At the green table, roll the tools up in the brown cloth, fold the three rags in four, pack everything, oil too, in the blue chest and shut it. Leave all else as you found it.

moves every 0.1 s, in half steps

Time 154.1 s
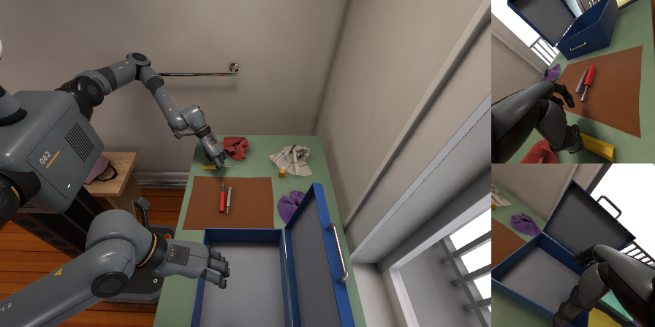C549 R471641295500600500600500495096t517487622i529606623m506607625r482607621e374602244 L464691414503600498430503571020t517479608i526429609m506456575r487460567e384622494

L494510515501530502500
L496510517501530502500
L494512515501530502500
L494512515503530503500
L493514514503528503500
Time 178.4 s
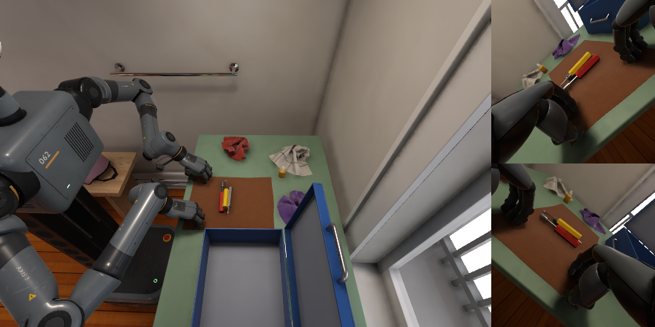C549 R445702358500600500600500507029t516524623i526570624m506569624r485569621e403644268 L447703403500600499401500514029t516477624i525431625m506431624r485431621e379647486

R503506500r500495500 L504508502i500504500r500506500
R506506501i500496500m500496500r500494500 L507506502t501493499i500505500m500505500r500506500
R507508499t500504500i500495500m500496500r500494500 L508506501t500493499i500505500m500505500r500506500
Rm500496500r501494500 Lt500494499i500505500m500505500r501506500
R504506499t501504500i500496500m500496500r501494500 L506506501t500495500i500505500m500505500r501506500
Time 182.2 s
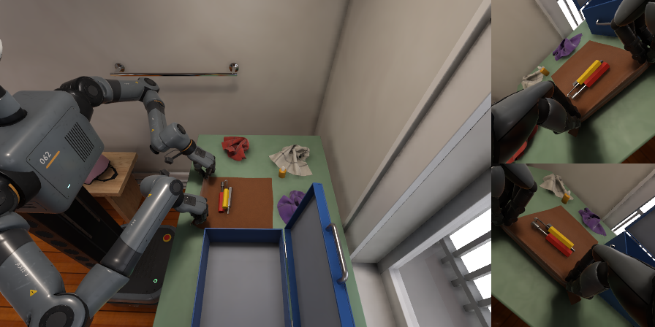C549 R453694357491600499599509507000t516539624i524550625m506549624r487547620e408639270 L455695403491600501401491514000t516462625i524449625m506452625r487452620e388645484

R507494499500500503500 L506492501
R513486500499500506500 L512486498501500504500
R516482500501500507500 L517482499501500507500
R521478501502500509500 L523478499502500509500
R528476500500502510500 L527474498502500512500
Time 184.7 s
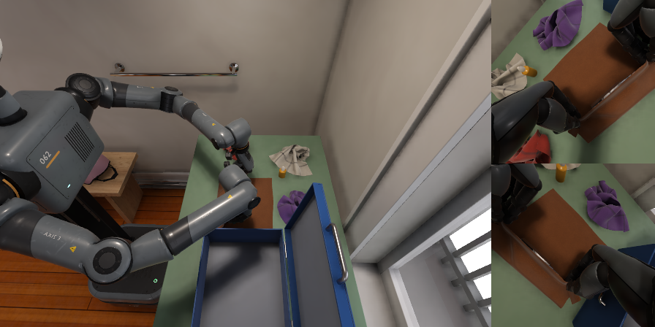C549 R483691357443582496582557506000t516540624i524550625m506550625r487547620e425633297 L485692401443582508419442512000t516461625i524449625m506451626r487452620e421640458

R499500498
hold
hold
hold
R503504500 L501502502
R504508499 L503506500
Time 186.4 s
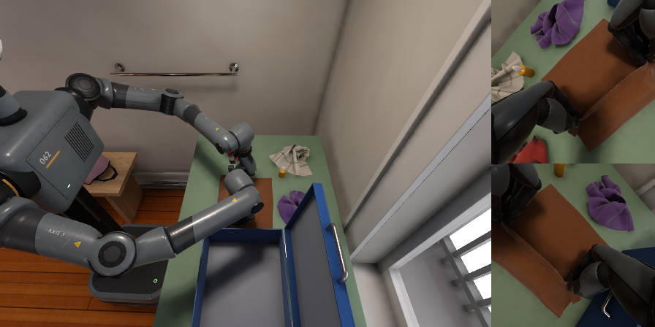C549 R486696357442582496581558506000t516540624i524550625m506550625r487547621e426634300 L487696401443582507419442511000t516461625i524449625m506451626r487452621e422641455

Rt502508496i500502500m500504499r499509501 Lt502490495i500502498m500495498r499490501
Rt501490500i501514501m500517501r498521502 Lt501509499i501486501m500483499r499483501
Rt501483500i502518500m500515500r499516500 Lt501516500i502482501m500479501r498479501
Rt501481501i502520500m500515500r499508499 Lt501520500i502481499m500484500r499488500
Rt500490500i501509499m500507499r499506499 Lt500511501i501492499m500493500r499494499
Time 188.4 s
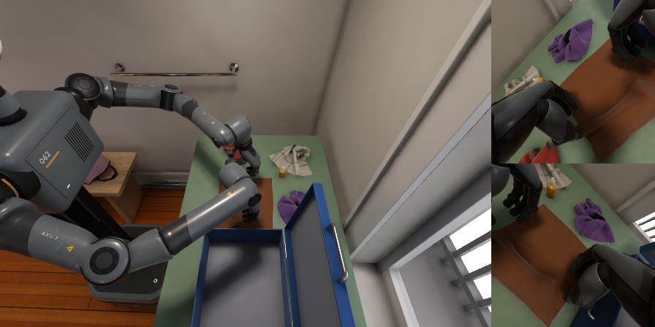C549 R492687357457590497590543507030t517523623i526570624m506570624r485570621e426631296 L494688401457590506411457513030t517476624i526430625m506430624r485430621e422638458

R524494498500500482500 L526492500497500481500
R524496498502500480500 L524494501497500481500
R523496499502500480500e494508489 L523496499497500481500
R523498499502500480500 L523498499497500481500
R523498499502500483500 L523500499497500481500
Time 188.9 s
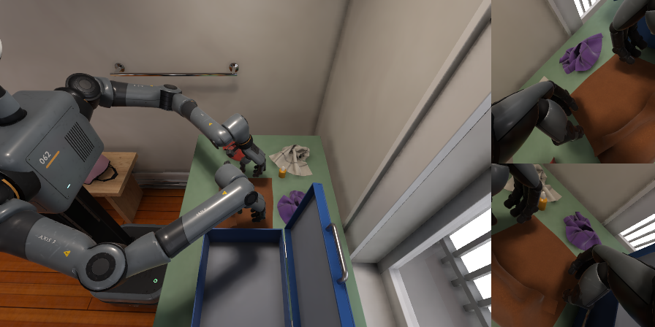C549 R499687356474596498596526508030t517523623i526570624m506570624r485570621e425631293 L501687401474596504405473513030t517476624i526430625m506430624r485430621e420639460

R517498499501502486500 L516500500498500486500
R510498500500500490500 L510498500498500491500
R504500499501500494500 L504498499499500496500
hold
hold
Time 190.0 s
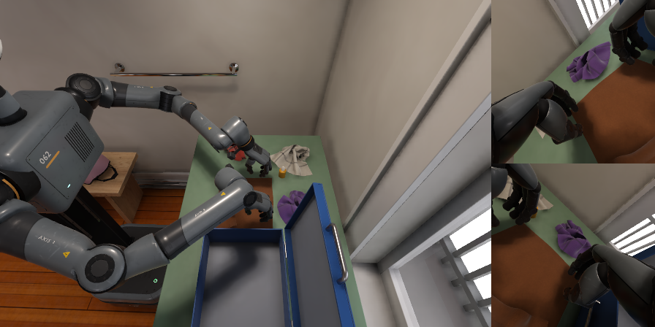C549 R507687356488599499599512507025t517527623i525568624m506569624r486567621e425632292 L508688400488599502402487514024t517473623i525432624m506431624r486433621e419641460

R530516499500500484500t500499500i500501500m500500501 L528514493496500483500t500499500i500501500m500501500
R526518500501500486500t500506499i500496500m500498500 L525518495498500486500t500493499i500504499m500503500
R520520499501502489500t499494502i500502501m500499501 L523518496498500488500t499507502i500497501m500500501
R516522500501502492500t500502500i500499500m500499500 L519520497498500491500
R513524500t500495501i500502500 L514522498
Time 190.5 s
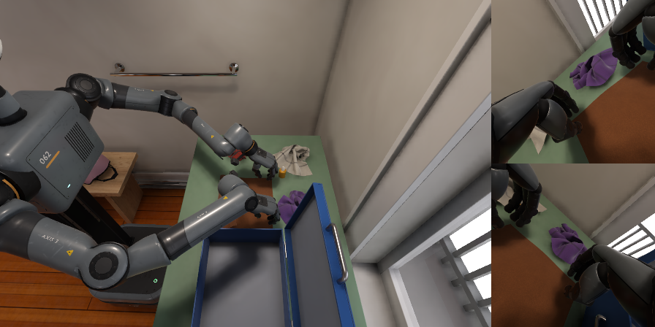C549 R514692356499600500600501507019t517531623i525565624m506567625r486567621e424634294 L515693398499600500401499514020t517470623i525434625m506434625r486433621e419644457

R507526499 L510526500
R504526499 L507528499
R503522500 L504524499
R502516499 L501516502
R500508500 L500508500
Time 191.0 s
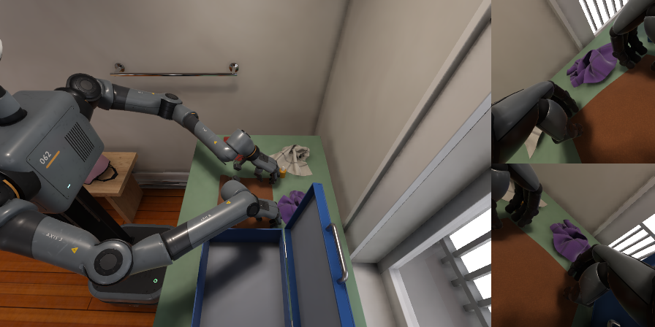C549 R515699356499600500600501507023t517528623i525567624m506567624r486567621e424636296 L517699398500600500401500514023t517473624i525434625m506434625r486433621e419646455

hold
hold
hold
R500502500 L500502500
R500504500 L498504501
R500506500 L497506500
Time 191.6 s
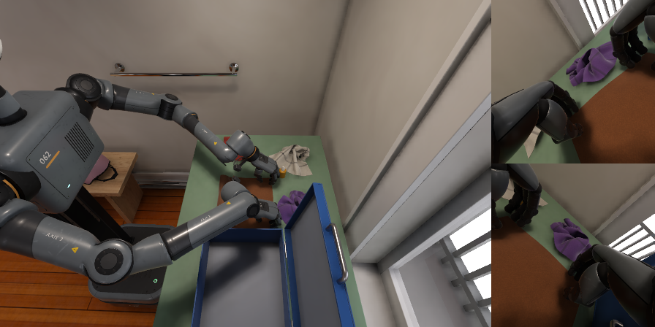C549 R515699356499600500600501507023t517528623i525567624m506567624r486567621e424636297 L517700398500600500401500514023t517473624i525434625m506434625r486433621e419646455

R500506500 L500506500
R498506501 L500506500
R498506501 L500506500
R500506500 L500506500
R500506500 L500506500
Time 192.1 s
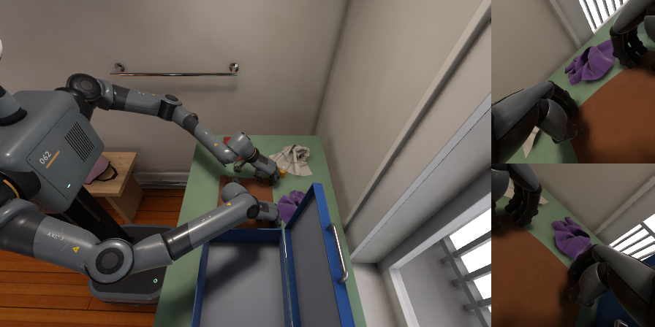C549 R515701356499600500600501507022t517528623i525566624m506567624r486567621e424636297 L517702398500600500401500514023t517473624i525434625m506434625r486433621e419647454

R500508500 L500506500
R499508498 L500508500
R497510500i500500501
hold
Rt500499500m500500501
R499510498
Ri500501500
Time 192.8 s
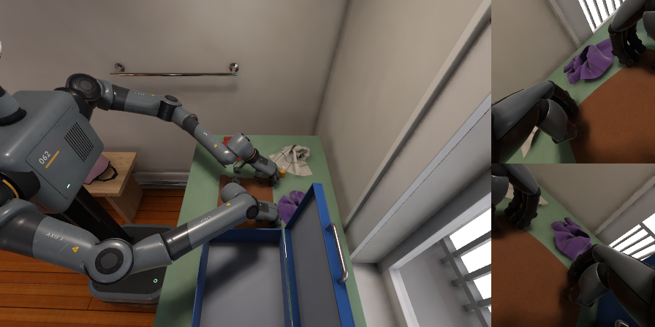C549 R515701356500600500600500507022t517527623i525565624m506566625r486567621e424637297 L517703398500600500401500514023t517473624i525434625m506434625r486433621e419647454

L500502500
Ri500502500 L500506500
Ri500502501m500501500 L501508502
Ri500502501 L501510502
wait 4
Rt500505500i500495500m500495500r500495500 L500510500t500494500i499505500m500505500r500505500
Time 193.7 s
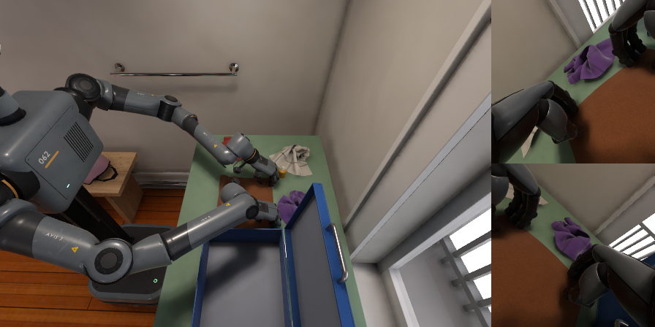C549 R515701356500600500600500507023t517527623i525566625m506567625r486567621e424637297 L517703398500600500401500514023t517473624i525434625m506434625r486433621e419648454

R497510500
Ri499494500m500495500r500495500 L498510501i499506500m500506500r500505500
R496510498t500504500i499494500m500495500r500495500 L497510503t500494500i499506500m500506500r500505500
R496510498t500504500i499494500m500495500r500495500 L497510503t500494500i499506500m500506500r500505500
R496510498498500501500t500504500i499493499m500495500r500495500 Lt500494500i499507500m500506500r500505500
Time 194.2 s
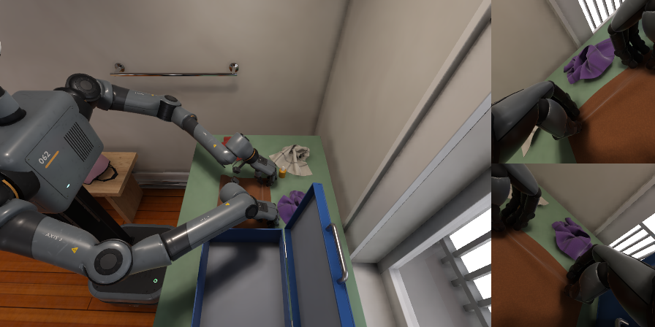C549 R515701356500600501600500507009t517533623i525558625m506559625r486559621e424637297 L516703398500600500401500514008t516467624i524442625m506443625r486441621e418648454

R495510497t500504500i499493499m500495500r500495500 L498512501t501493499i499507499m500506499r500505500
Rt500504500i499494500m500495500r500495500 L497510503t501492499i499507499m500506499r500505500
R497510497t500504500i500495500m500495500r501494500 L497510503t501492499i499506499m500505500r500505500
R496512498t500504500i500495499m500495500r501494500 L498510501m500504500r500505500
Rt500505500m500495500r500495500 Lt500497499i500502499m500501500r500505500
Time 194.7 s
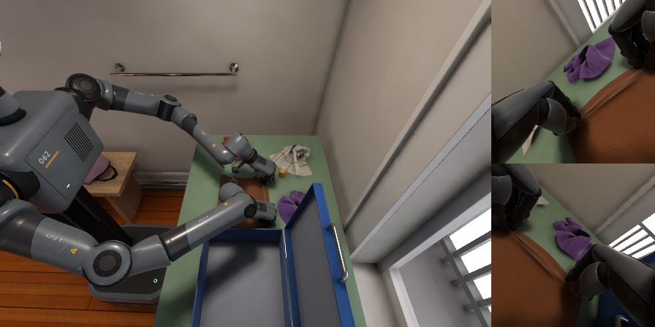C549 R514701356501600500600499507000t517539624i524551625m506551625r487551621e424637296 L515703398500600500401500514000t516462624i524449625m506450625r487449621e418648455

Rt500505500m500496500 Lt501486495i499508497m500503498
R500510497t500505498i500496498m500498499 Lt503477491i499513495m500506497
Rt502516494i499489496m500495497 Lt504471488i499514494m500508496r500501500
Rt503525489i499485493m500492495 L501510502
Rt503527488i499483493m500491496
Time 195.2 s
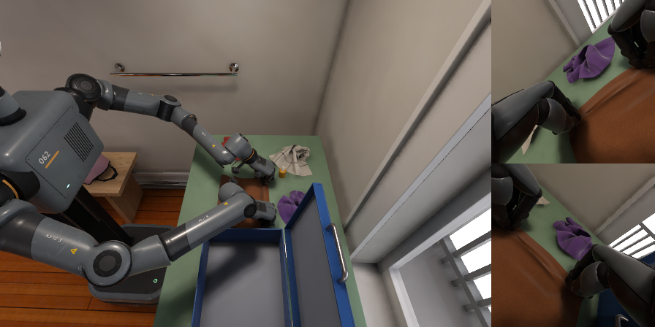C549 R513701356500600500600500507000t516541624i524548624m506549625r487548621e424637296 L515703398500600500401500514000t515458623i524452624m506452624r487452621e418648455

hold
Rm500492496 Li499515493m500507496
hold
hold
R499506496 L500506503
R499500496 L498502501502500499500
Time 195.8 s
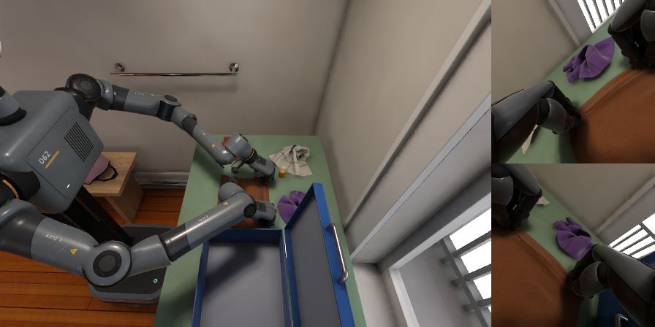C549 R513701356500600500600500507000t515541623i524548624m506548625r487548621e424637296 L515703398500600500401500514000t515457623i524452624m506451624r487452621e418648455

R496492495500500500500 L496492501
R495484497 L493484501
R493480498500500497500 L490478500500500497500
R492478499 L490478500
R489480499500500497500 L490480500500500497500
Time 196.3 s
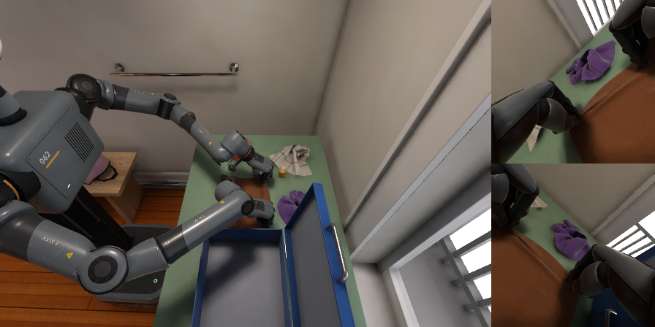C549 R511697356502600500600498507000t515542623i524548624m506548625r487548621e423635292 L513699398502600500401502514000t515457623i524451624m506451624r487452621e416648458

R488480502500500497500 L489480499
R487482500500500497500 L484482500497500497500
R486482502500500497500 L484482500499500496500
R487488500500500497500t502499501i500503501m500503500r500504500 L487488500
R491492502 L492492499
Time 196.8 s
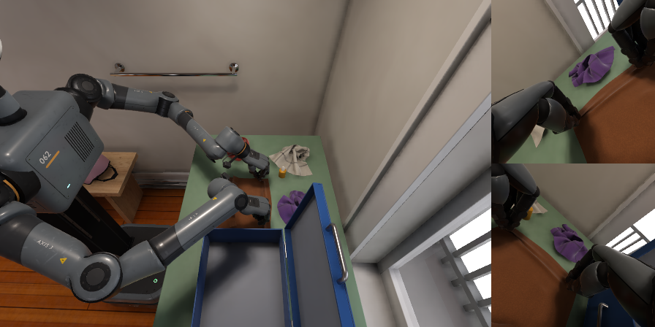C549 R508693356505600500600495507000t516541624i524551625m506550625r487550621e422634288 L510694398505600500401505514000t515457623i524451624m506451624r487452621e414648461

Rt501500500i500501500 L494498499500500500500
Ri500500499
L500500500t502500500i500497500m500498500r500496500
Rt501503499i500499500m500499500
Rt501504498i500498499m500499499 Lt502495499i500502499m500500499
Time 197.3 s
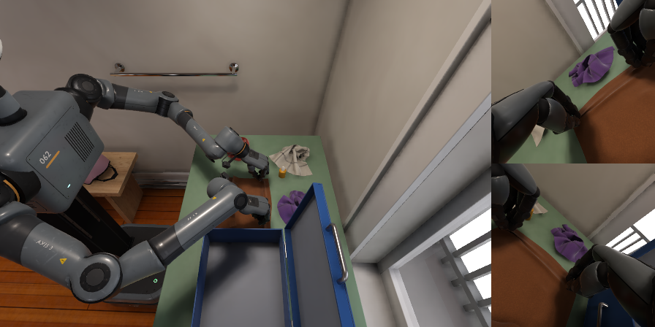C549 R508692356504600500600496507000t516541623i524553625m506551625r487552621e422634288 L509694398505600500401505514000t516458624i524448625m506449625r487449621e414648461

Rt501503499 Lt503484494i499509496m500504498
Rm500499499 Lt502489496i499507497m500503498
Rt501503499 Lt501497499i500503499m500501500
Lt501499500i500501500m500501500
Lt501499499m500501500
Lt501499499m500500499
hold
Lt501497499i500502499m500501500
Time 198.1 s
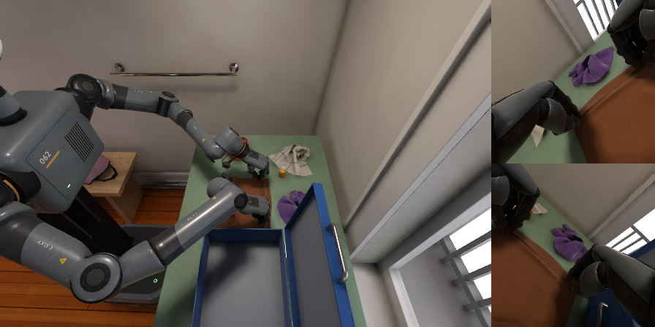C549 R508692356504600500600496507000t516542623i524552624m506551624r487552621e422634288 L509694398505600500401505514000t516458623i524448625m506449624r487448621e414648461

Li500502499m500501500
R502500499t501500500i500499500m500501500r500502500
R503500500t500491501i501508501m500509501r499509500 L500500500
R506502501t500483500i501513500m500517500r499516500 L503502500
R510506502498500501500t500482500i502517500m500514500r499512500 L504504499
R513510503500500503500t501489500m500511500r499510500 L504506499498500501500
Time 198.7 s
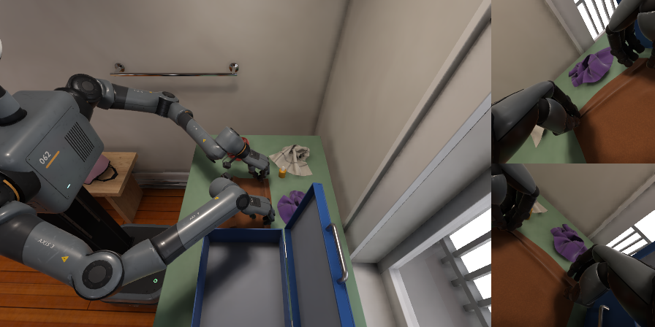C549 R510693356504600500600497507025t516525623i525567625m506567624r486566621e423634289 L510695398505600500401505514000t516458623i524448625m506449624r487448621e414648461

R511510501500500503500r499506500 L503506500
R510510500 L504506502
R507510499500498503500t500499500 L504506499501500502500t500497499
R507510499 L504504499
R507512499 L504504499500500503500
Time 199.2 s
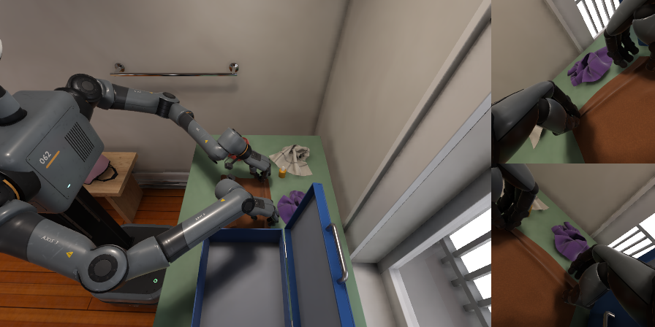C549 R512696356501600500600499508032t517523624i526571625m506571625r485571621e424634293 L511697398503600500401503514000t516458623i524448625m506449624r487448621e415648460

R504514499 L504506499
R503514500 L504506499
R503512500498502501500 L503504500
R500510500 L501502502
R500504500501500502500
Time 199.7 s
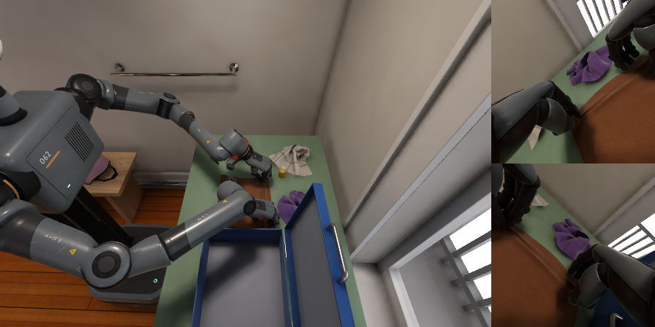C549 R513699356500600499600500507032t517522624i526571625m506571625r485571621e424635295 L512698398502600499401503514000t516458623i524448625m506449624r487448621e415648459

L500502500
hold
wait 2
R500502500
R500504500
R500508500
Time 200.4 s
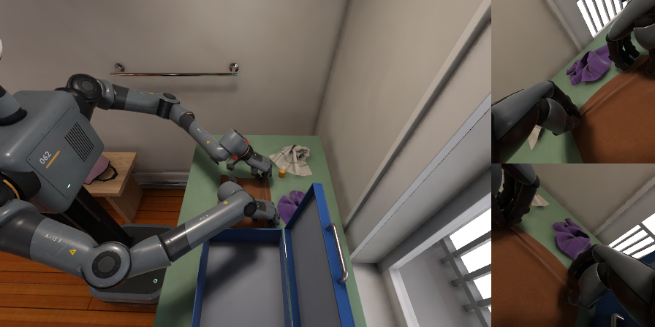C549 R513700356500600500600500507032t517522624i526571625m506571625r485571621e424636295 L512698398503600500401503514000t516458623i524448625m506449624r487448621e415648459

R500508500
R498508501
R498506501 Li500501500
R500508500
hold
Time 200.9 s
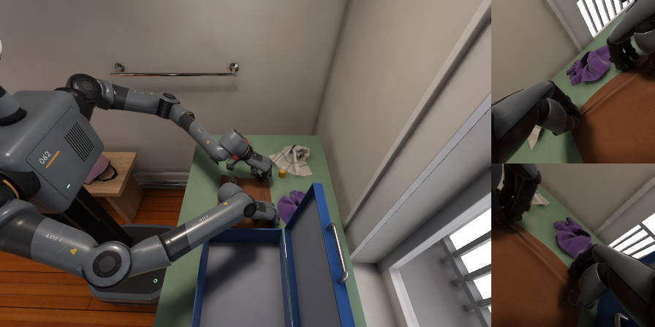C549 R513701356501600500600499507031t517522624i526570625m506570625r485571621e424636295 L512698398503600500401503514000t516458623i524447625m506449624r487448621e415648459

R497508500m500501500 Li500502499
R497510500
Ri500501500
R499510498498500501500
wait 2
L503500500500500503500t500498499i500501500
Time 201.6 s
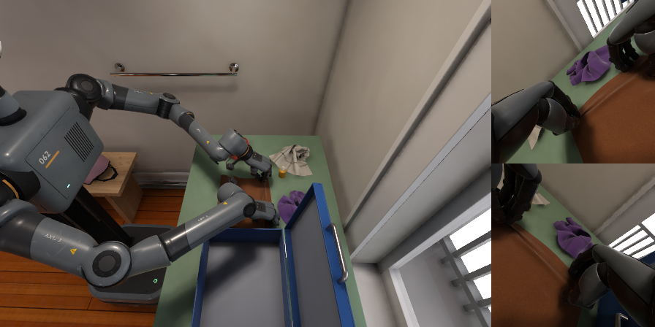C549 R513701356501600500600499507032t517523623i526571625m506571624r485571621e424636295 L512698398503600499401503514000t516458623i524448625m506449624r487448621e415648459

Lt500505500i500495501m500495501r499494500
L506500501500500503500t500515501i502484502m500487501r499486500
L507502502501500504500t500520500i502482501m500483501r498482500
L507504502t500516500i501485499m500486499r499487500
L506504501i501493498m500491499r499493500
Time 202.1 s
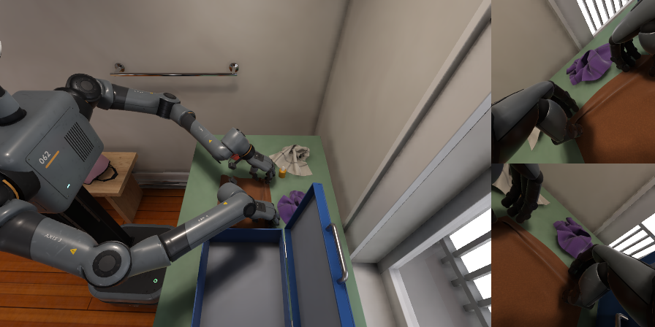C549 R513701356501600500600499507032t517523623i526571625m506571624r485571621e424636295 L513698399500600500401500514028t516476623i526430626m506433625r485431621e417647458

L504504499
L503504500t501501500
L503508500t501500500
Rm500501501 L503510500i500501500
Rt499500501 L502510499t500499500
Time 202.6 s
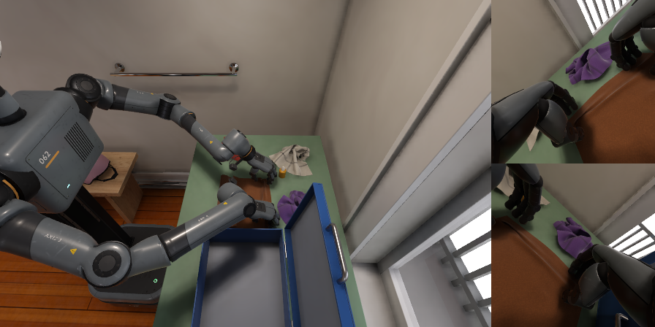C549 R513701356501600500600499507032t517523623i526571625m506571624r485571621e424636295 L513699398500600500401500514034t517479623i526427625m506429624r485429621e417648457

L500510500
L501508502
L503506500
Rt500499500m500501500
L502502499
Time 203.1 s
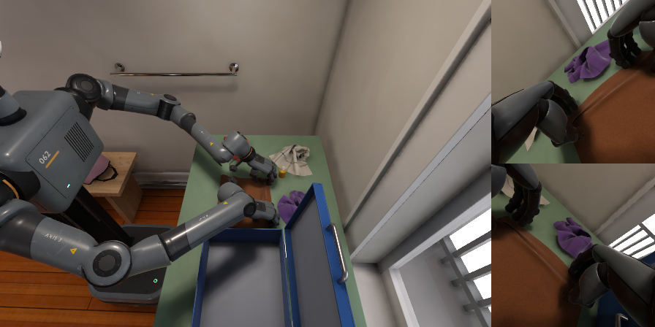C549 R513701356500600500600500507031t516523624i526571625m506571625r485571621e424636295 L513701398500600500401500514033t516478623i526428625m506429624r485429621e417648456

R499510498
hold
Rt500498499
L500504500
L500508500
L501510502
Rr500498500 L501508502
R499510498t501504500i500498500m500499500r500494500 L502508499
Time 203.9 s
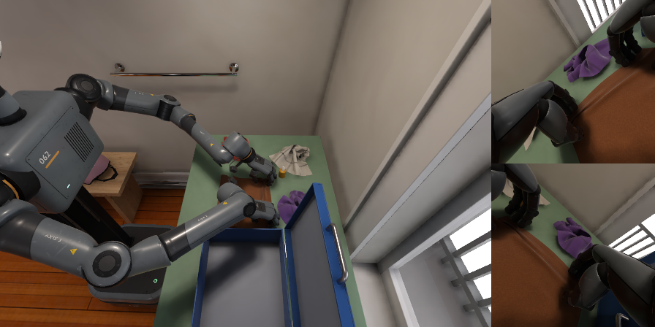C549 R513701357501600500600499507033t516521623i526571624m506571624r485571621e424636295 L513702399500600500401500514033t516478623i526428625m506429624r485429621e416649456

Rt501508499i500496499m500498499 L502510499
Rt501510498i500495499m500497499 L502510499
Rt501507499 L500510500
Rt500502500i500499500m500499500r500499500
Rt500498501r500498500 L500512500
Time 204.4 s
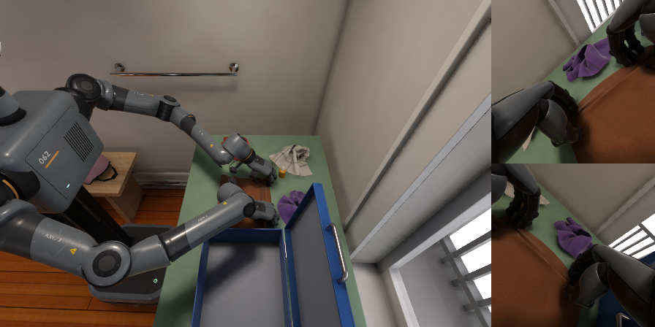C549 R513701357501600500600499507021t517530622i525567624m506568623r486565621e424636295 L513703398500600500401500514033t516478623i526429624m506429624r485429621e416649456

Rt500497501i500500501m500500501 Lt501498500i500501500r500504500
Rt500496501 Lt501494500i500503500m500501500r500505500
Rm500499501r500499500 Lt501491499i500504500m500502500
Rr500498500
Lt501494499m500502499r500502500
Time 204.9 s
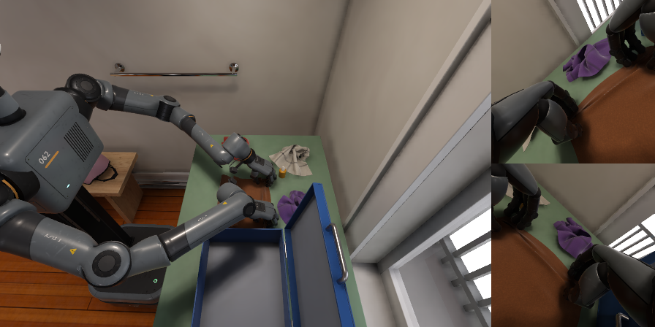C549 R513701357501600500600499507023t517527623i525566624m506567624r486562621e424636295 L513703398500600500401500514023t517471622i525432624m506431624r486434621e416649456

Lt500499500i500502500m500502500r500503500
Lt500502500i500501500
Rt500502500i500499500m500499500 Lt500498500i500502500m500502500r500502500
R499512498t501511498i500494499m500496499 L497512503t501489497i499507498m500504499
R496512498t501520494i499489497m500494498 L494512502t502480494i499512497m500507498r500501500
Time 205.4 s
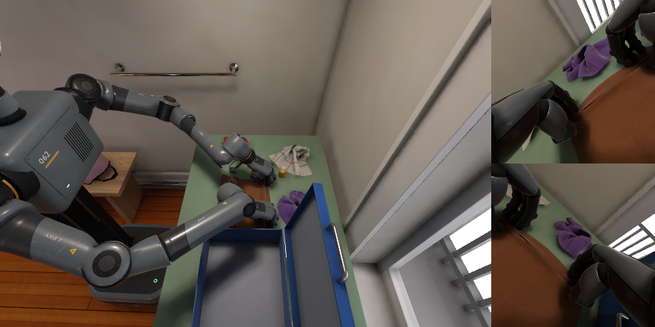C549 R513701357501600500600499507014t518533622i525563624m506565624r486562621e424636295 L513704398501600499401501514013t518465621i525437623m506435623r486437621e416649456

R496510498t502522492i499487496m500493498r500499500 Lt502480493i499512496m500507498r500502500
R496508498t501516494i499490497m500494498r500498500 L496508501i499508498m500505499r500503500
R496508498t501509497r500497500 L494508502i499507498m500504500r500503500
R495508497i499492498m500497500r500497500 L494510502t501491497m500503500r500503500
R495510497t502509497i499491497m500497500r500497500 Lt501491497i499509498m500503500r500503500
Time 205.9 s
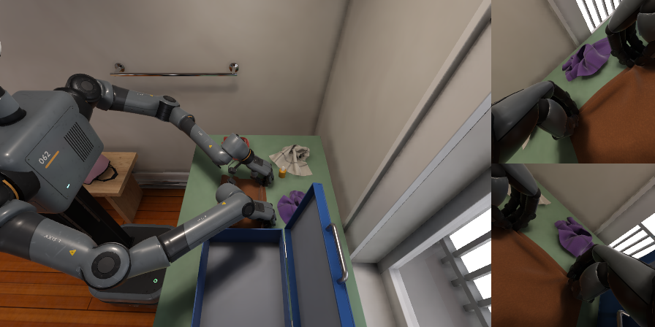C549 R512702357501600500600499507000t518545618i525558623m506558622r486558621e423637295 L512704398501600499401501514000t518455618i525441622m506442622r486441621e416650456

R496510498t502510497i499490497m500496500r500497500 L497512503t501490497i499510498m500503500r500503500
R496512498t502510496i499489497 L494512502t501490496i499511497m500503499
R496512498t502511496m500496499r500498500 Lt502488495i499512496m500504499r500503500
R494512499t502512495i499487496m500495499r500497500 L494514502i499512496m500504499r500503500
hold
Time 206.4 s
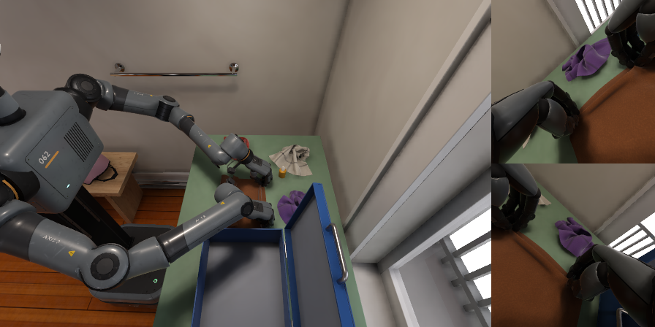C549 R511701357501600500600499507000t518545620i524557624m506556623r487554621e423637294 L511704398501600499401501514000t518455619i524442623m506444623r487445621e415650457

R496512498t502513494i499487495m500495498 L497512503t502487495i499513496m500504499
Ri499486495m500495498r500498500 Lr500501500
Rt502514494 Lt502486494r500501500
Rm500495498 Lt502485493i499514495m500505498r500502500
Rm500494498
hold
Rt502515493r500499500 Lt502484493m500505498r500501500
Ri499486494
Li499514494
hold
L498512504m500506498
R497508497 L497510503
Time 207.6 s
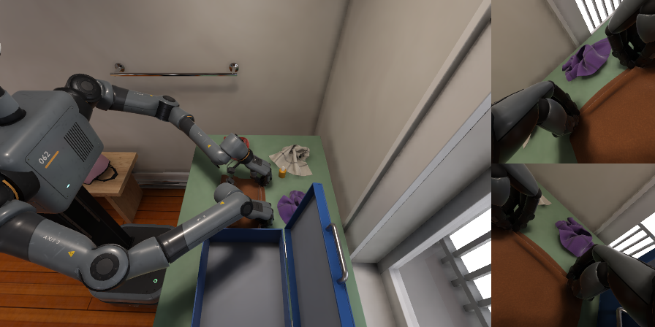C549 R511701357501600500600499507000t517545620i524557624m506555624r487551621e423637294 L511703398501600499401501514000t517455621i524443624m506445624r487448621e415650457

R496504498 L497504503
R496496498 L494496502i499514495r500501500
R493488498 L493488501
R492480499 L493480501502500499500t503483493
R492478499 L492478499i499514494m500506497
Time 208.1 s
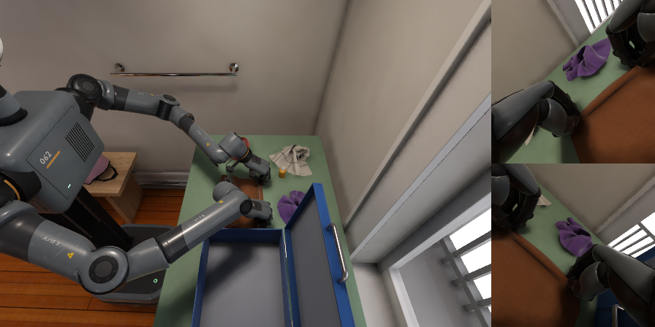C549 R509699357500600500600500507000t517545620i524557624m506555624r487551621e423636292 L510701398500600500401500514000t517455621i524444624m506446624r487449621e414649459

R490480500500500497500 L490480500r500501500
R490482500 L489482499t503482492i499515494
R487484500 L487482500500500497500m500507497
R487482500500500497500 L487482500m500505498r500501500
R486482502 L486484502500500497500
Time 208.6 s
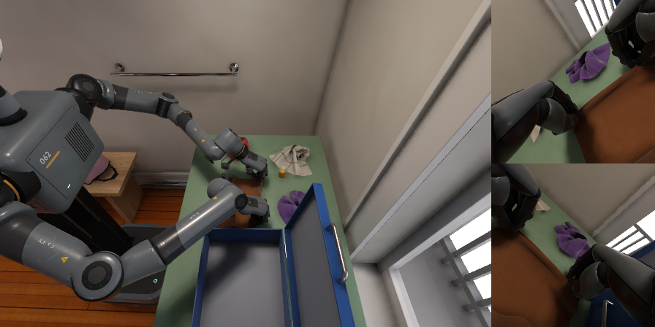C549 R506694357503600500600497507000t517545620i524557624m506555624r487551621e422634288 L507696398502600500401502514000t516451620i524446624m506448624r487450621e413649461

R487486500500500497500 L487486500i499514494
R494492499 L493492498499500498500
L499498498i499514494r500498500
hold
R500500500 L500500500t503488495i499512495m500505498
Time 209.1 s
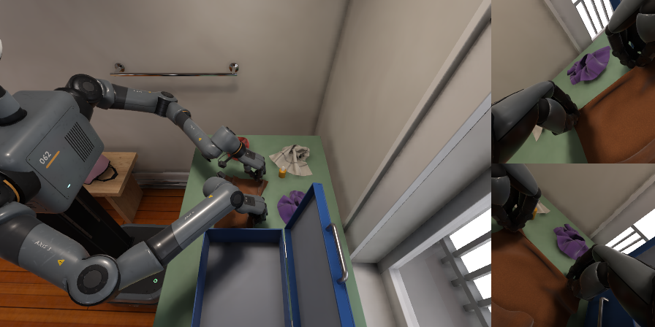C549 R505692357504600500600496507000t517545620i524557624m506555624r487551621e422633287 L506694398503600500401503514000t516452620i524446624m506448624r487449621e412649463

Lt502496498i499507497m500502499
Lt501504500i500502499m500499500
Lt500507501i500500501m500499501
Lt500506501
Lm500499501
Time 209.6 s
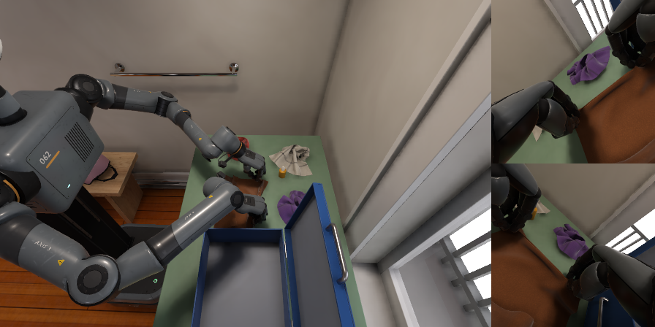C549 R505692357504600500600496507000t517545620i524557624m506555624r487551621e422633286 L506694398503600500401503514000t516458621i524445625m506446625r487449621e412649463

Lt500498499i500503498m500501499
Lt502487496i499508496m500504498
Lt503479491i499513494m500506497
Lt503484493i499510496
Lt502494497i500505498m500502499
Lt501502500i500501500m500501500
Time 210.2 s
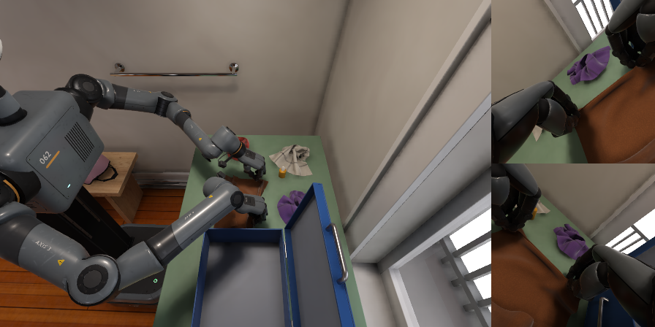C549 R505692357504600500600496507000t517545620i524557624m506555624r487551621e422633286 L505694398503600500401503514000t516455620i524447624m506447624r487449621e412649463

Lt500505501i500499500m500499500
Lt500504501
Li500499500
Lt501497500i500502500m500501500
Lt500503502i500501501m500502501
Lt500503502i500502501
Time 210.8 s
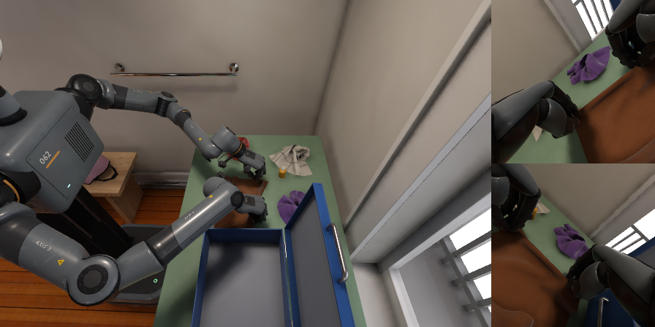C549 R505692357504600500600496507000t517545620i524557624m506555624r487551621e422633286 L505694398503600500401503514000t516459622i524446625m506447625r487449621e412649463

Lt500501501
Lt500503501i500496500m500495500r499494500
Lt501508500i501490499m500489499r499489500
L499500498500502500500t501513500i501488499m500487499r499485500
L500500497501504502500t501516500i502483499m500485500r499484500
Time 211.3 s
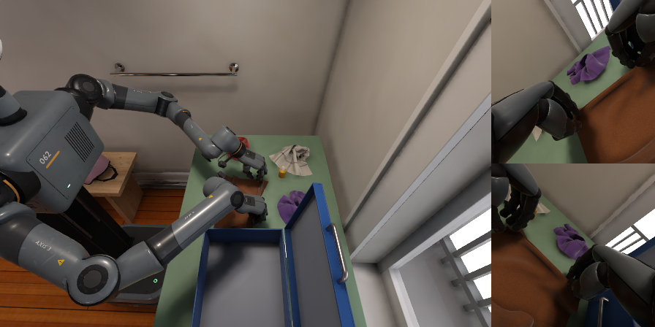C549 R505692357504600500600496507000t517545620i524557624m506555624r487551621e422633286 L505694398503600500401503514013t517468623i525439625m506439624r486438621e412649463

L502500496500506503500t500515500i502484500m500484500r499490500
L501500494500506503500r499490500
L501500494500506503500m500494500
L501502494500506503500
Lr500498500
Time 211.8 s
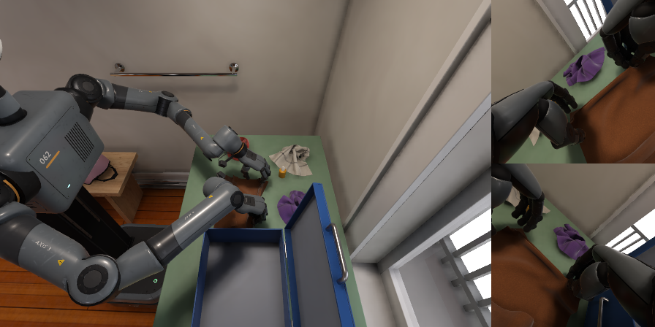C549 R505692357504600500600496507000t517545620i524557624m506555624r487551621e422633286 L506694397500600500402501520043t517483623i526423625m506423624r485424621e413648462

L500504497
L500506497
L500508497
L499510498
L499514498
